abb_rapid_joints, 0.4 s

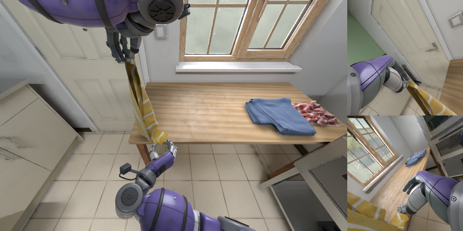R joints 31 -2 -72 99 -67 -106 157, 400 50 930, 92 16 -35, 17 -98 0, 42, tips 15 19 124, 21 75 126, 4 75 126, -13 75 122. L joints 143 24 -104 105 69 -115 117, 517 140 1237, 24 29 -93, -60 -71 -37, 0, tips 14 -44 122, 20 -58 125, 4 -56 125, -12 -51 121. Torso joints 477. Base. Head 0 46. Camera 144 0 1368, 70 0 -72, 0 -100 0
T_ROB_R: MoveAbsJ [30.7,-2.1,-72.1,98.8,-67.5,-106.0,157.1], vmax, fine, tool0;
T_ROB_R: g_MoveTo 41.5;
T_ROB_R: Set_thumb [14.6,18.5,124.4];
T_ROB_R: Set_index [21.2,75.1,125.7];
T_ROB_R: Set_middle [3.8,75.0,125.6];
T_ROB_R: Set_ring [-12.7,75.1,122.0];
T_ROB_L: MoveAbsJ [143.2,23.7,-104.4,105.2,68.8,-115.5,116.6], vmax, fine, tool0;
T_ROB_L: g_MoveTo 0.0;
T_ROB_L: Set_thumb [13.7,-44.0,121.8];
T_ROB_L: Set_index [20.5,-57.9,125.0];
T_ROB_L: Set_middle [3.9,-55.5,125.1];
T_ROB_L: Set_ring [-12.4,-51.5,121.4];
Set_torso [476.8];
Set_base [0.0,0.0,0.0];
Set_head [0.1,45.8];

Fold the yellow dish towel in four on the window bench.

T_ROB_R: MoveAbsJ [31.4,-2.4,-73.5,98.1,-67.1,-108.0,158.0], vmax, fine, tool0;
T_ROB_R: g_MoveTo 41.4;
T_ROB_R: Set_thumb [14.7,18.3,124.4];
T_ROB_R: Set_index [21.2,75.2,125.7];
T_ROB_R: Set_middle [3.8,75.1,125.5];
T_ROB_R: Set_ring [-12.7,74.4,122.0];
T_ROB_L: MoveAbsJ [145.9,25.6,-106.4,109.0,69.7,-111.4,116.4], vmax, fine, tool0;
T_ROB_L: Set_thumb [18.7,-65.9,110.9];
T_ROB_L: Set_index [19.8,-41.6,118.2];
T_ROB_L: Set_middle [4.5,-47.5,121.4];
T_ROB_L: Set_ring [-12.4,-51.4,121.4];
Set_base [0.1,0.0,0.0];
